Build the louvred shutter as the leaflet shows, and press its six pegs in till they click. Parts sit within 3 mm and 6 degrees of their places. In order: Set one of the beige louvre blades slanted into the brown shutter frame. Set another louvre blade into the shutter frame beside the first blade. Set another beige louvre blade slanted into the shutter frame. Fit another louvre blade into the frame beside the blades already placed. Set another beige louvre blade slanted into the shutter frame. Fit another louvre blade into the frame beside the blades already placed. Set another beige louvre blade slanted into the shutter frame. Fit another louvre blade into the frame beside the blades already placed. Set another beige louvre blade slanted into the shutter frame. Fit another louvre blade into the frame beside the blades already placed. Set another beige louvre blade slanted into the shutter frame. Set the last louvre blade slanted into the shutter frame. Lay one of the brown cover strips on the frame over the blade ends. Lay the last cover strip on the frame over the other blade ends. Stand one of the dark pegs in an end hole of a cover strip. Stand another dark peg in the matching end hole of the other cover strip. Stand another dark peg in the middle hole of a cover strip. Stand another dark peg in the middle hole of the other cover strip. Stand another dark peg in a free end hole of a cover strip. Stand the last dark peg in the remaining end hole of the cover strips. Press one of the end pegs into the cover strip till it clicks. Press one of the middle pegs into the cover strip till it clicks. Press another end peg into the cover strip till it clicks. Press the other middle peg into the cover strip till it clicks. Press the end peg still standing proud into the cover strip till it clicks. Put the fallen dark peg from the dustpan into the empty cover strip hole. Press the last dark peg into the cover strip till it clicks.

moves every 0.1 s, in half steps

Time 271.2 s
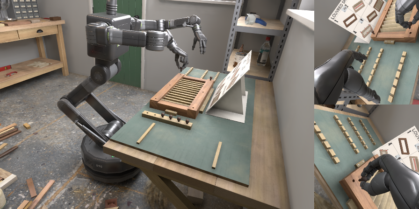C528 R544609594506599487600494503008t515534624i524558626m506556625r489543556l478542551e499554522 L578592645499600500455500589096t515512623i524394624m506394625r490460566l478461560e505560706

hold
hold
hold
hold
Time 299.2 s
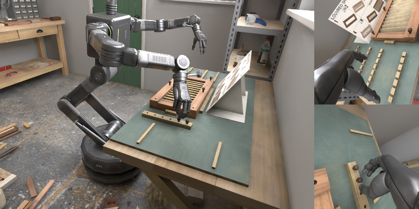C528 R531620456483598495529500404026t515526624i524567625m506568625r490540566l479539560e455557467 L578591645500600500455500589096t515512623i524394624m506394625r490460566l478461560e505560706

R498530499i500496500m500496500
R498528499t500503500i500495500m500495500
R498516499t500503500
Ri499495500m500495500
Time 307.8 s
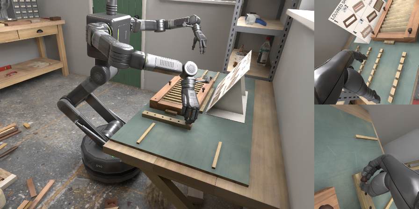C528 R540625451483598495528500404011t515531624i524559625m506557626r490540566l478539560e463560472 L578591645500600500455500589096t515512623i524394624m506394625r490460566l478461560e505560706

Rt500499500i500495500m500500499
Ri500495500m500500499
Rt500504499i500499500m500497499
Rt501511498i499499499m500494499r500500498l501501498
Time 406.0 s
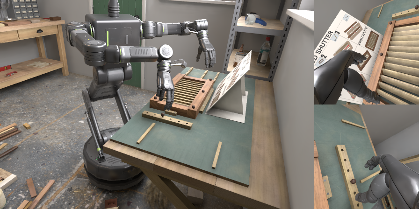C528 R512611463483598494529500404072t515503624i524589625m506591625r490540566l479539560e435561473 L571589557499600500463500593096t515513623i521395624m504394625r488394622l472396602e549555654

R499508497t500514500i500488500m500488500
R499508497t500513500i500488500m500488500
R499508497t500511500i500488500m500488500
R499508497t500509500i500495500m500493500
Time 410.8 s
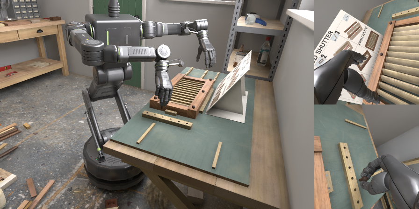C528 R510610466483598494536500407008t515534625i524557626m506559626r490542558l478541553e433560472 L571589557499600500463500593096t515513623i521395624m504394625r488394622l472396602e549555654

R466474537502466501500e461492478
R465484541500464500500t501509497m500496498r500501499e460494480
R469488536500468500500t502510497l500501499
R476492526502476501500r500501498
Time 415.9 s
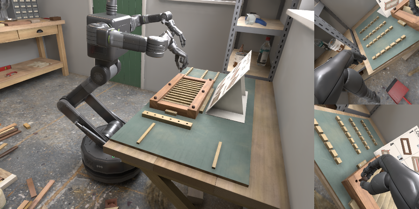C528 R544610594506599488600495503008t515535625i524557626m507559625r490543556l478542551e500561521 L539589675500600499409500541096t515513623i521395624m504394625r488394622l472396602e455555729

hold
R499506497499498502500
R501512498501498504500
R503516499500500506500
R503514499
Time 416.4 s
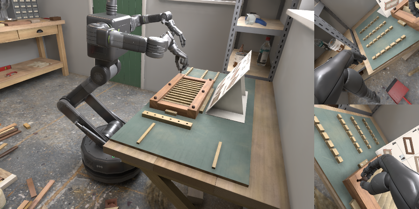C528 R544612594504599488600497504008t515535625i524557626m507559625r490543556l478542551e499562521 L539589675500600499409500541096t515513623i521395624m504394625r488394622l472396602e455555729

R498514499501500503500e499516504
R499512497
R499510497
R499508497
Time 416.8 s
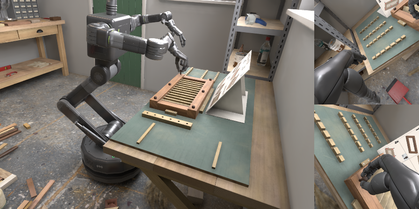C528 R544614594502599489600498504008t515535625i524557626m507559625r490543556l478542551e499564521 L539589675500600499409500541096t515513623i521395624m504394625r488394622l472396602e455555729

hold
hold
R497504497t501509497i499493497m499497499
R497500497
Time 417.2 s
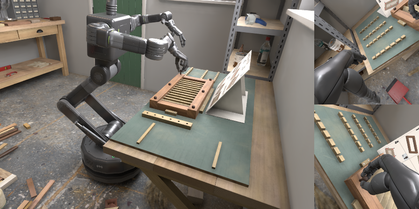C528 R544615594502599489600498504008t515535624i524557626m506558625r490543556l478542551e499564521 L539589675500600499409500541096t515513623i521395624m504394625r488394622l472396602e455555729

R499498497
R499494497
hold
R499494497
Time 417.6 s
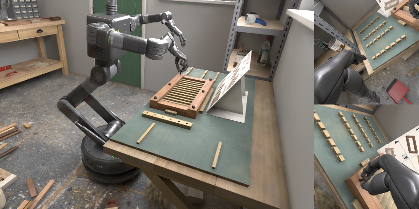C528 R544614594502599488600499504008t515535624i524557626m506558625r490543556l478542551e499564521 L539589675500600499409500541096t515513623i521395624m504394625r488394622l472396602e455555729

hold
hold
R500500500
R501502498
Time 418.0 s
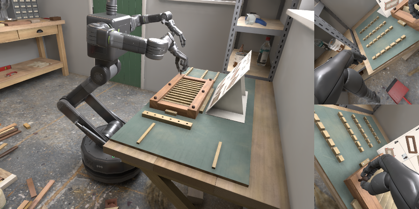C528 R545614594502599488600499504008t515535624i524557626m506558625r490543556l478542551e499564521 L539589675500600499409500541096t515513623i521395624m504394625r488394622l472396602e455555729

R498504499
R499504497
R498504499
hold
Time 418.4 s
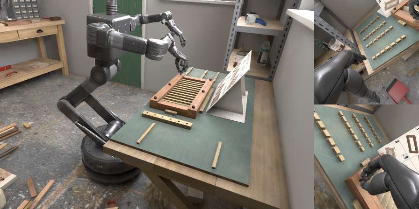C528 R545615594502599488600499504008t515535624i524557626m506558625r490543556l478542551e499564521 L539589675500600499409500541096t515513623i521395624m504394625r488394622l472396602e455555729

R498502499
hold
Rm500498500
hold
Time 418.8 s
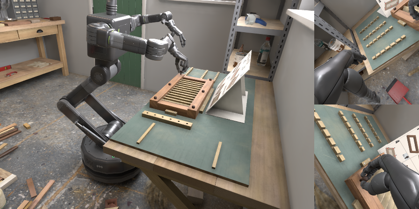C528 R545616594502599488600498504008t515535624i524557626m506559625r490543556l478542551e499565521 L539589675500600499409500541096t515513623i521395624m504394625r488394622l472396602e455555729

hold
hold
R499500497
hold
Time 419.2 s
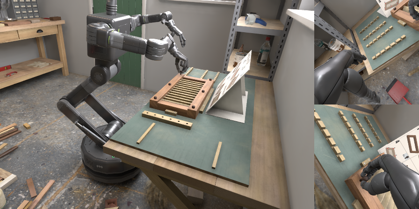C528 R545616594502599488600498504008t514535624i524557626m506559626r490543556l478542551e499565521 L539589675500600499409500541096t515513623i521395624m504394625r488394622l472396602e455555729

R497502497
Rt503509498m500496498
hold
hold
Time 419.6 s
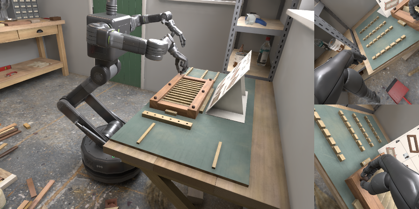C528 R544616594502599489600498504007t515535624i524556625m506559626r490543556l478542551e499565521 L539589675500600499409500541096t515513623i521395624m504394625r488394622l472396602e455555729

hold
Rt501507498i499496499m500498499
R498498499t500502500i500499500m500499500
Rt500499500i500501500m500501500
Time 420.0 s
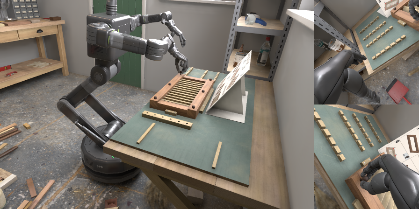C528 R544616594502599488600499504008t515534625i525557626m506559626r490543556l478542551e499565521 L539589675500600499409500541096t515513623i521395624m504394625r488394622l472396602e455555729

R500498500t500499500m500501500
Rt500498500i500502500m500502500
Rt500498500i500503500m500503500
Rt500495500i500507500m500506500r500499501l500499501
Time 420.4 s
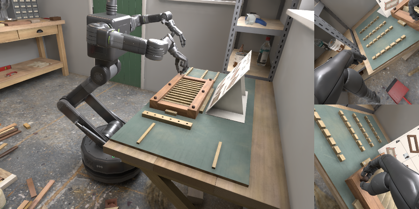C528 R545616594502599488600499504014t515532625i524559626m506562626r490543556l478542551e499565521 L539589675500600499409500541096t515513623i521395624m504394625r488394622l472396602e455555729

Rt500490500i500512500m500510500r500499504
Rt500492500m500507500l500499503
Ri499506500r500499507l501498506
hold
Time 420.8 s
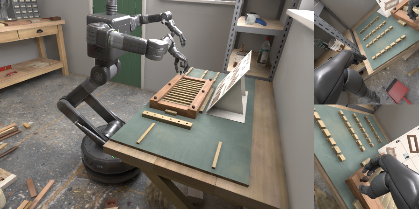C528 R545616594502599488600499504031t515524625i524570626m506570626r490541562l478540556e499565521 L539589675500600499409500541096t515513623i521395624m504394625r488394622l472396602e455555729

Rr500499505l500500503
Rm501500500r500500502l500500502
hold
Rr500500501
Rl501500501
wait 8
R499486497
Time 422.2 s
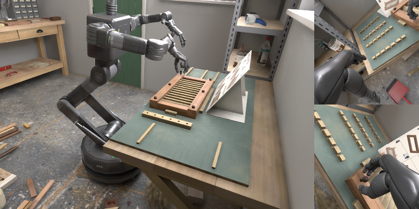C528 R545616594502599488600499504032t515523625i523570626m507570626r490540566l479539560e499565521 L539589675500600499409500541096t515513623i521395624m504394625r488394622l472396602e455555729

R499472497
R498460499
R498456499
R498454499
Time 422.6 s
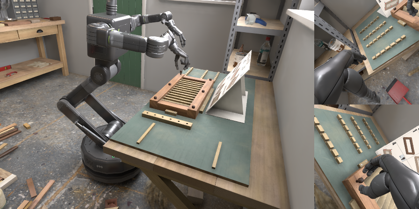C528 R544609594502599489600498504032t515523625i523570626m507570626r490540566l479539560e500561521 L539589675500600499409500541096t515513623i521395624m504394625r488394622l472396602e455555729

R499456497
R498472499
R499488497
hold
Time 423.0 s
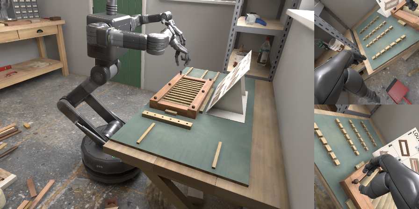C528 R545604594502599489600498504032t515523625i523570626m507570626r490540566l479539560e500558521 L539589675500600499409500541096t515513623i521395624m504394625r488394622l472396602e455555729

hold
hold
Rt505502500i501504500m500501500
Rt529515497i502523500m500512503r500499504l500499501
Rt548535485i503545492m500536503r498509534l499500516
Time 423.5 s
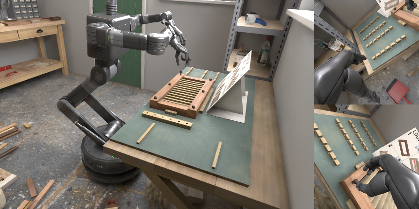C528 R545603594502599488600498504035t533531624i525585626m507578628r490539570l479539561e500557521 L539589675500600499409500541096t515513623i521395624m504394625r488394622l472396602e455555729

Rt546553468i502561475m499564490r494551553l493521540
Rt519560457i501546475m498561480r493595531l483564537
Rt494549462i500522485m498539480r493588501l481578511
Rt487528479i500509491m499516488r499550482l486557488
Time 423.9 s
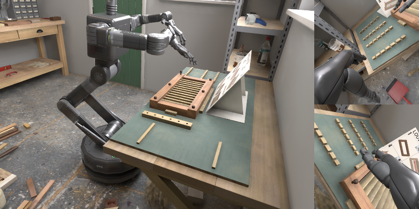C528 R545604594502599489600499504029t564597578i527638602m505645611r482632609l461607599e500558521 L539589675500600499409500541096t515513623i521395624m504394625r488394622l472396602e455555729

Rt493509493i499501500m499504497l495523486
Rt497493506i493480516m499479512r501495504l499504497
Rt494479513i490446529m499432515r502457516l503479512
Rt483465512i493421522m501404482r505414497l511442510
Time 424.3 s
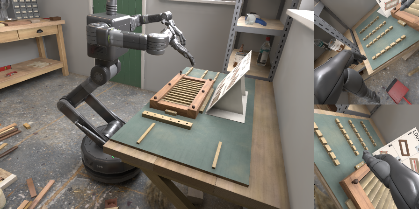C528 R545604594502599488600499504000t554589586i518605624m504599626r484609619l461605600e500558521 L539589675500600499409500541096t515513623i521395624m504394625r488394622l472396602e455555729

Rt471457502i497431507m502425454r507416460l518425479
Rt471462493r506450451l514446460
Rt480476493i501485497l509481464
Rt491492496i501495498m500499496l503498485
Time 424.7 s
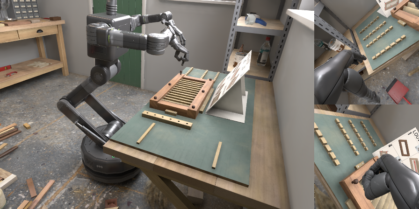C528 R545603594502599488600498504000t524546582i517551626m506544578r490540572l477539565e500558521 L539589675500600499409500541096t515513623i521395624m504394625r488394622l472396602e455555729

Rt496498499i500497499m500499496r500500494l501500494
R496500499t498498499i500498499l501500496
R497504497504500499500
R498508495508500496500i500499500
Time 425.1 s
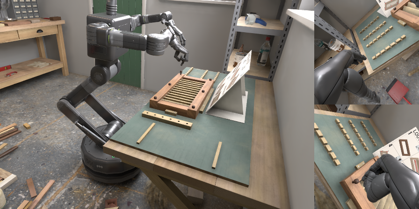C528 R544604594502599489600498503000t521545581i517548624m506543575r490540567l478539560e500558520 L539589675500600499409500541096t515513623i521395624m504394625r488394622l472396602e455555729

R498508495510500495500i500498500r500500499
R497508497510500495500i500499500
R498510495511500498500i500501500
R498510495511500498500i500501500
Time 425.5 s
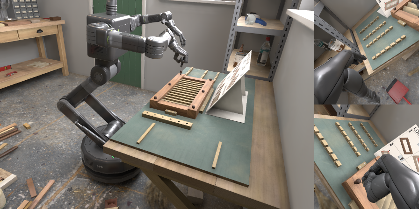C528 R544607594505600498600495503000t521544580i517547624m506543575r490540566l478539560e498561517 L539589675500600499409500541096t515513623i521395624m504394625r488394622l472396602e455555729

R496510494512500496500
R496508494510500495500
R498508495508500496500i500502501e494522487
R499506497505500498500
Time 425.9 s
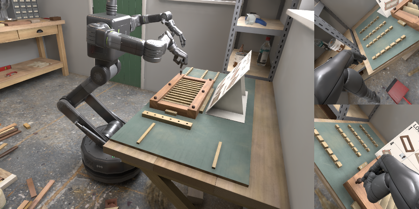C528 R544609593508600504600492503000t521544580i518546624m506543575r490540566l478539560e497565513 L539589675500600499409500541096t515513623i521395624m504394625r488394622l472396602e455555729

hold
R498498499503500499500
hold
hold
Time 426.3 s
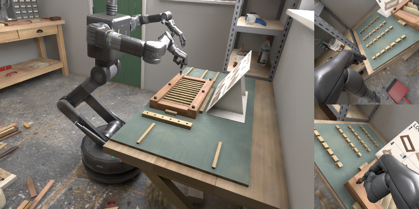C528 R544609594508599506600492503000t521544580i518547624m506543575r490540566l478539560e496566512 L539589675500600499409500541096t515513623i521395624m504394625r488394622l472396602e455555729

R499512496
R499524496
R499528496
R499524497
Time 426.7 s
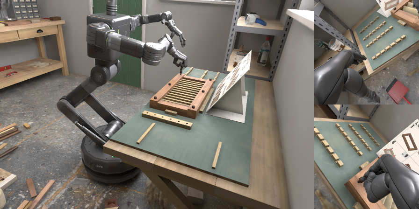C528 R544613593509599506600491503000t521544580i518547624m506543575r490540566l478539560e496568512 L539589675500600499409500541096t515513623i521395624m504394625r488394622l472396602e455555729

R497528497i499501500
R498528495
R498530495
R498534493i499502501
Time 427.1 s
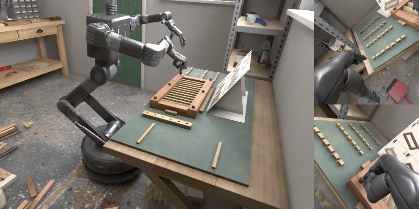C528 R544616593509599506599490503000t521543580i518545623m506543575r490540566l478539560e496570512 L539589675500600499409500541096t515513623i521395624m504394625r488394622l472396602e455555729

R498536493i499503501
R496530494
R494534494i499507502
R494536494i499506502
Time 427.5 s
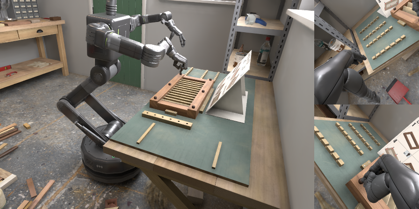C528 R545616593511599507599489503000t521544580i518543623m506543575r490540566l478539560e495570512 L539589675500600499409500541096t515513623i521395624m504394625r488394622l472396602e455555729

hold
Ri498507503
hold
hold
R491514495i498509503
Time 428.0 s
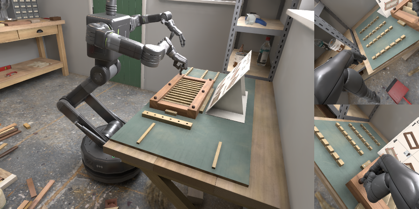C528 R545616593511599507599489503000t521544580i518543623m506543575r490540566l478539560e495570511 L539589675500600499409500541096t515513623i521395624m504394625r488394622l472396602e455555729

R492492493i498510503
R491466482497498503500i498509503
R488442466497498501500i498508502
R476442441497494501500i500498500
